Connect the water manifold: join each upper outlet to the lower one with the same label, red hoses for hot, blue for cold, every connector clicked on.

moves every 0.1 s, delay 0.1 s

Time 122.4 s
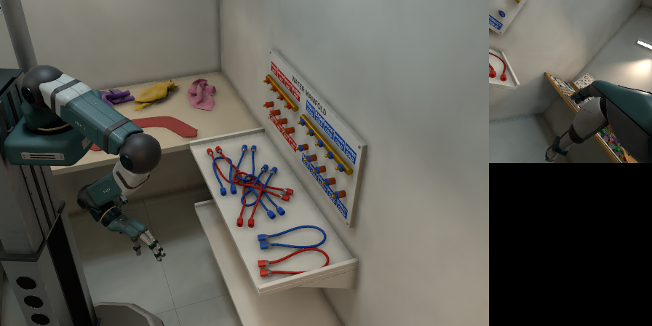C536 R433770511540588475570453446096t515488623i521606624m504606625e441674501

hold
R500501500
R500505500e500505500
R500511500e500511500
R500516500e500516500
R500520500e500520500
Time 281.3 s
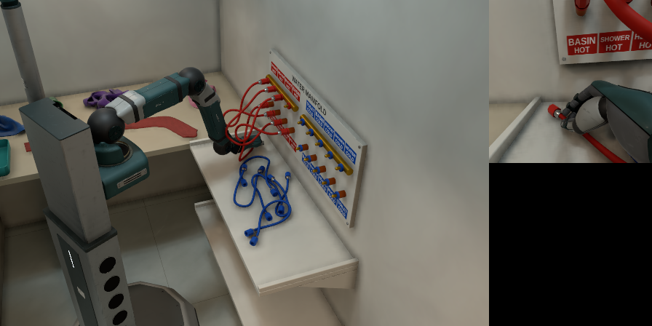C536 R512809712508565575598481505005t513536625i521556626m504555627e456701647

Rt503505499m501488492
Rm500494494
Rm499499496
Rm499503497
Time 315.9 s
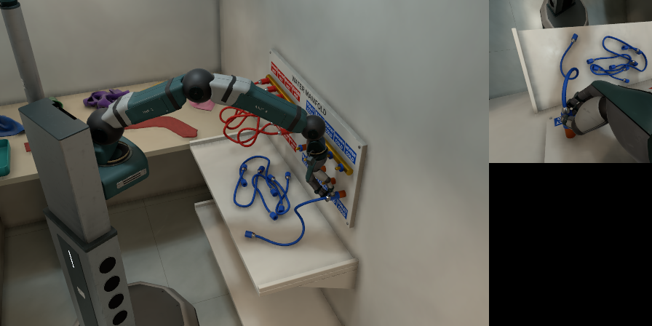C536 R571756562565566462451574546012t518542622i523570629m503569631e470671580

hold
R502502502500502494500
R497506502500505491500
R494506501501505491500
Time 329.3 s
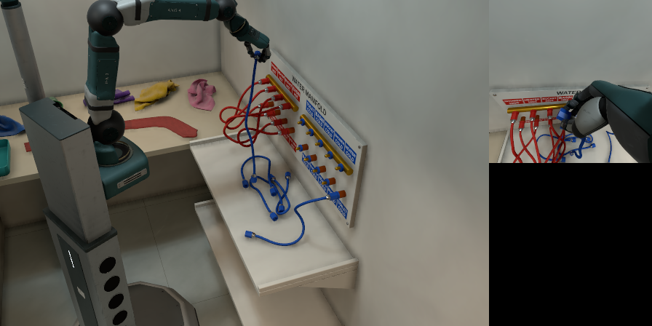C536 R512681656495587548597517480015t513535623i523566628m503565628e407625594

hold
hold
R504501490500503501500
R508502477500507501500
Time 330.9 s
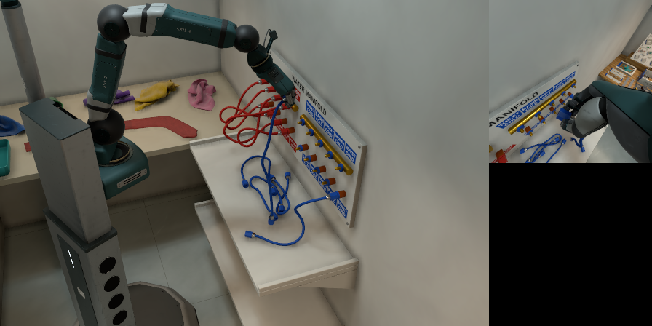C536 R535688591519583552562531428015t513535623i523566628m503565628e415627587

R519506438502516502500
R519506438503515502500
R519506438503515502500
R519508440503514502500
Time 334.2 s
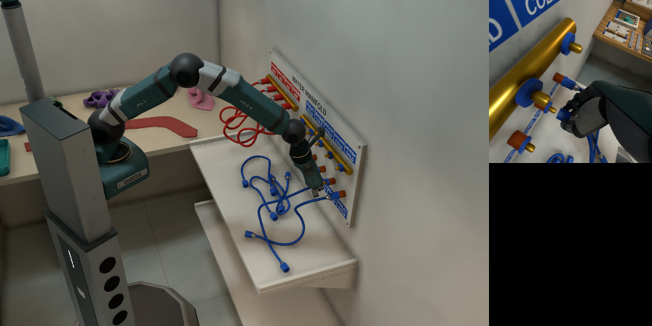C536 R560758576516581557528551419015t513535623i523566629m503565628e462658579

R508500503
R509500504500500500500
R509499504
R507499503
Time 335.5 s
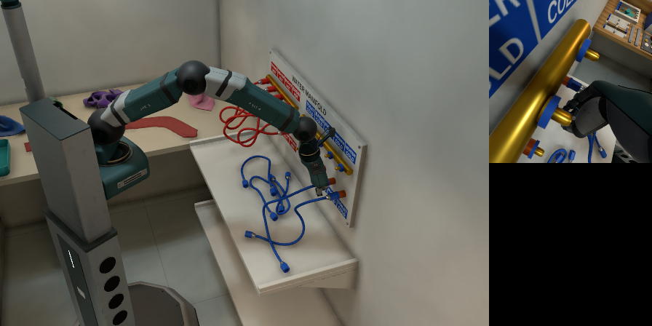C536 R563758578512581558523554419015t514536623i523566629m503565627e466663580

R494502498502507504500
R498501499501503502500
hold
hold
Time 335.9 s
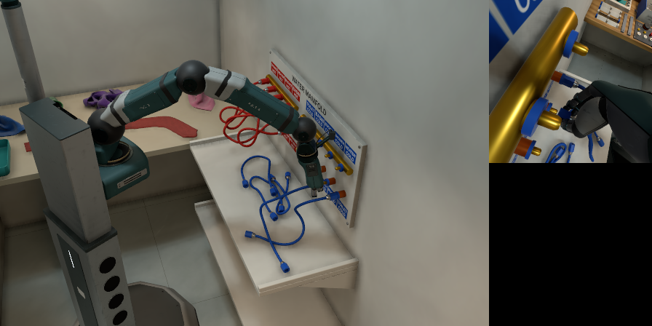C536 R560758577513580558512557419015t514535623i523566629m503565627e466664579

R500500500
R501500500500499499500
R500499500499497494500
R500498500497494490500
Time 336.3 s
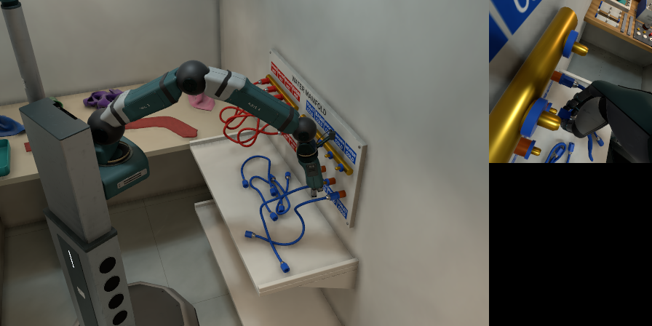C536 R561758577513580558513557419015t514535623i523566629m503565627e466664579

R503498502498495492500
R507499503
R510500503
R510499503
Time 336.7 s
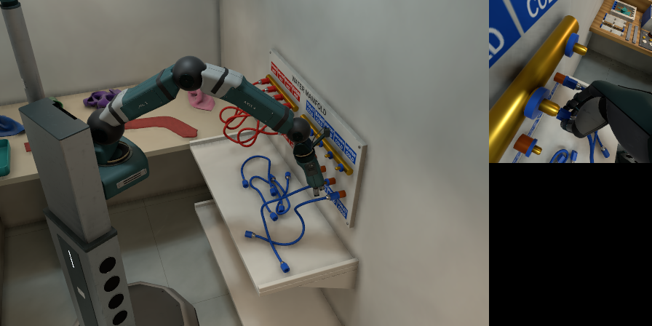C536 R562758578518580557523553419015t514535623i523566629m503565627e464661580

R510498505501501500500
R512498507
R512498507501501500500
R513498507
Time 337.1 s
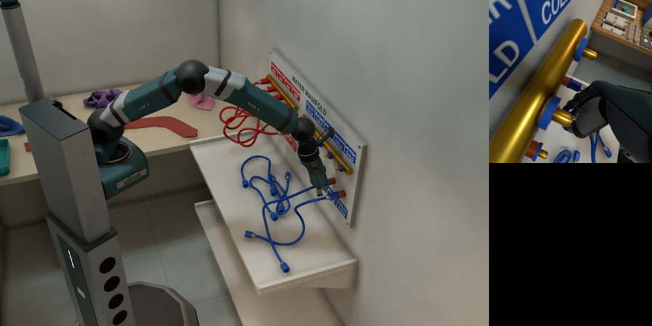C536 R565758578517580558521554419015t509537622i522566629m502567628e466664580

R512498507
R510497508t516520492
Rt520519493
R510498507t521518493
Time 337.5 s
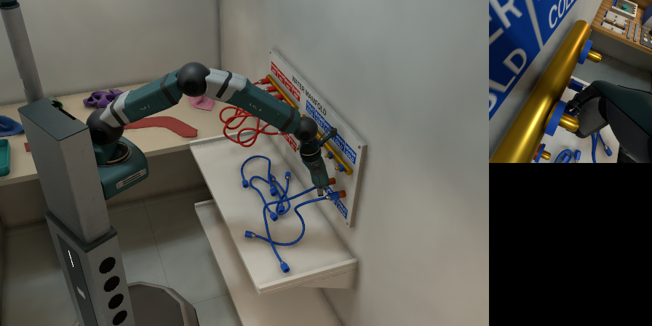C536 R565758579517580558520555419014t507539622i522566629m501569628e467665580

Rt520519492
Rt519519492
Rt517519491
R509498505
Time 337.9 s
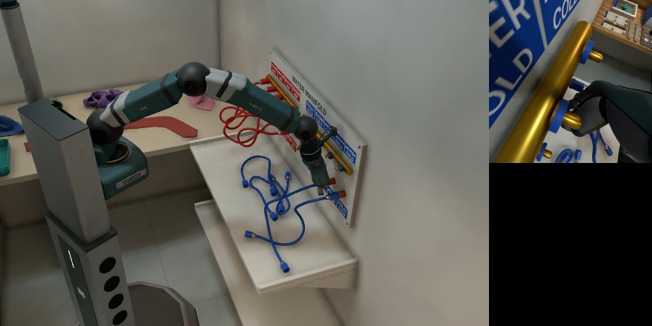C536 R566758579517580558520555419016t519537623i522567629m502567628e467666580

R509499505500500499500
hold
hold
hold
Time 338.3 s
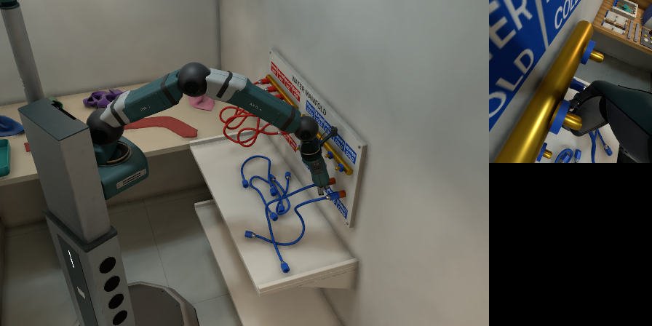C536 R566758579516580558520555419016t522537623i522567629m502567628e468666580

R511498506
R512498506
R512498506
hold
hold
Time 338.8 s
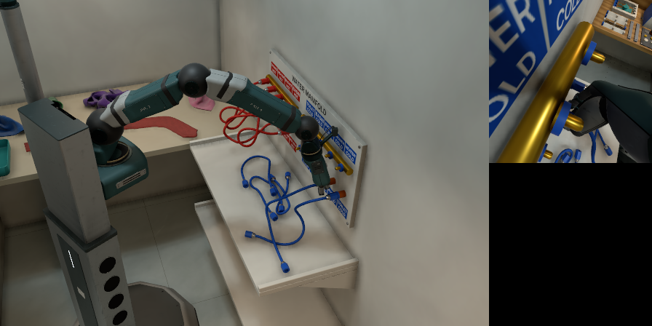C536 R566758579516580558520555419016t522537623i522567629m502567628e468666580

R512500507
R513500508
R512500507
Rt500520491m501490497
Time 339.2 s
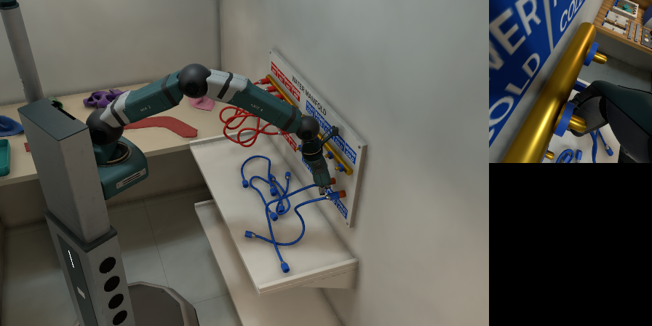C536 R567758579516580558520555419016t521537623i522567629m502568628e468667581

Rt498521491m501492497
Rt497521490m501493497
R509501506t499521490
R507502506t504520491m501493497
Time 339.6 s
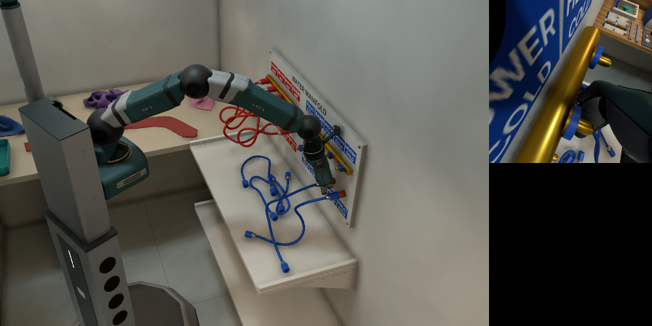C536 R568757580517580558520555419016t512538622i522569629m501569628e469667581

R508502506t508519492m501493498
hold
hold
hold
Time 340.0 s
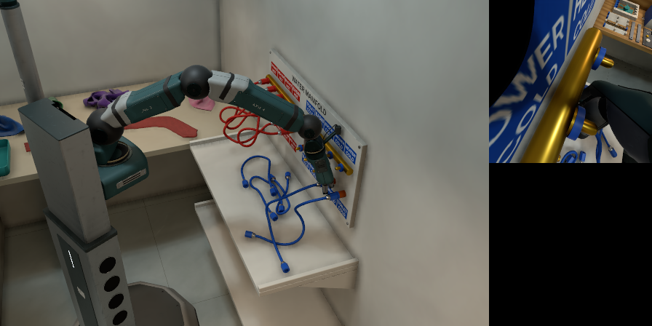C536 R569757581518579558520555419016t509539621i523569629m501570628e469668581

R502503501500499500500
R500503498499499500500
hold
hold
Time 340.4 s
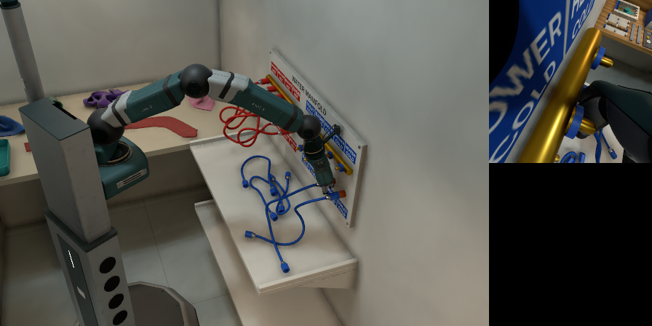C536 R569757580518580558522554419016t510539621i524569629m502570628e469667581

R496503498500500500500
R490503495
R486502494
R484502493
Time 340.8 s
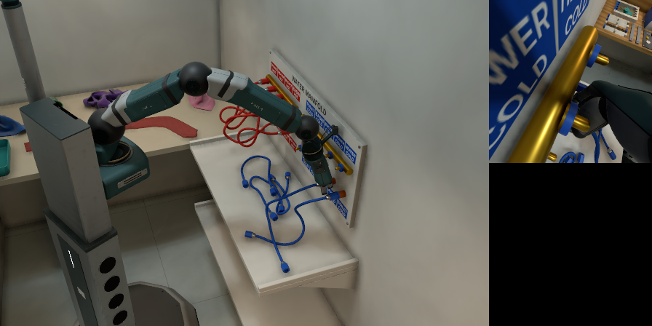C536 R567757580518580558522554419017t516537622i524569629m502569628e467665581

R484501493500500501500
R482501492t498521491
R481500492500499500500t496521490m500496498
R487500495t496521491m501495498
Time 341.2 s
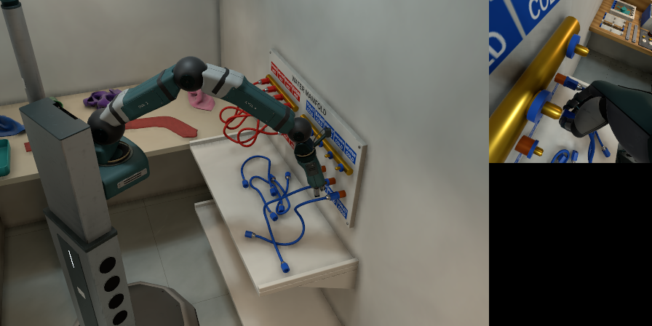C536 R561758577518580557522554418016t518537622i523568629m502569628e464661580

R493500498
R497500499500500501500
Rt504520491
R500500500500500500500
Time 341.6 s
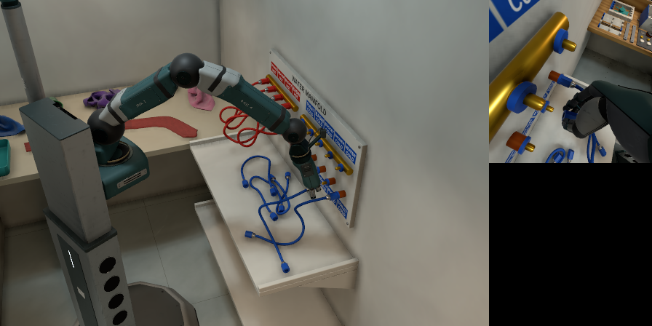C536 R558758576518580557523553418017t512538622i523567629m502572628e462658579

hold
hold
R492500497
R482501495500501498500
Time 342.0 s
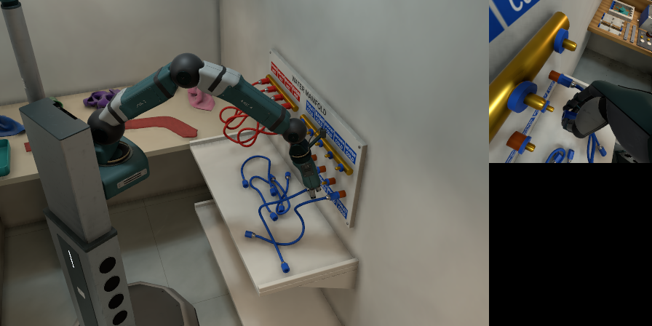C536 R558758576518580557523553418017t513538622i523567629m502572628e462658579

R469504496499500493500
R460509499497499489500
R456521498496495491500
R458533495495492497500
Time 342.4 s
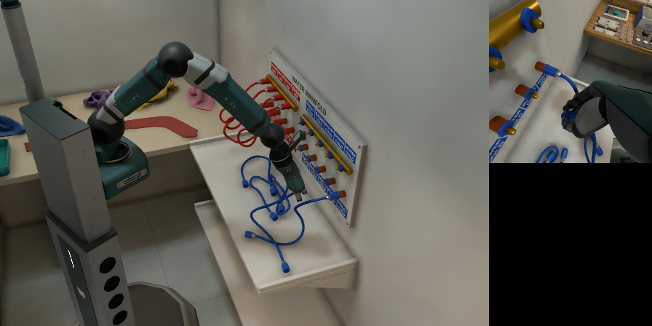C536 R545761575526579555529548417017t514538622i523567629m502572628e455650579

R464542490495489505500
R469547486495488509500
R469546484495489506500
R467545483494490501500
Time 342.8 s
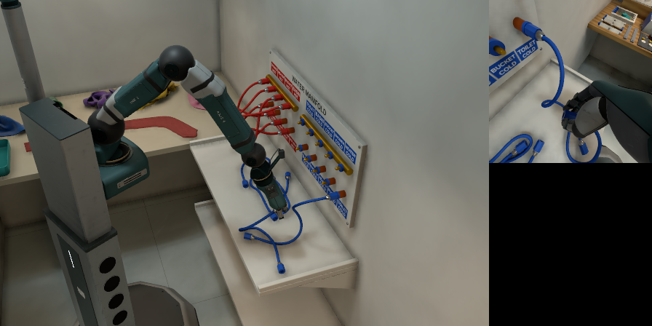C536 R530779570513584552539544419017t514538622i523567629m502572628e456651576

R466545483492492493500
R468545484491494487500
R478540490493496490500
R489534495497499495500
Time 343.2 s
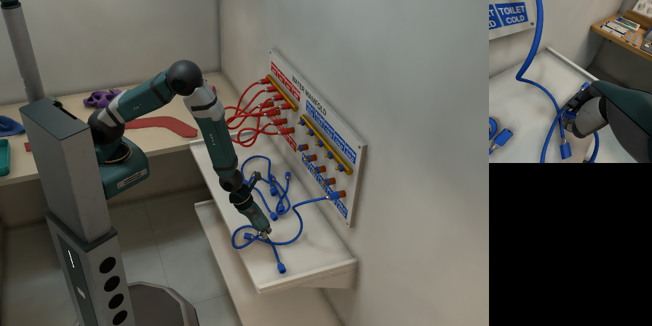C536 R516798564517588545552530420017t514538622i523567629m502572628e461659570

R497527498499500498500
R499518498
R500509499
hold
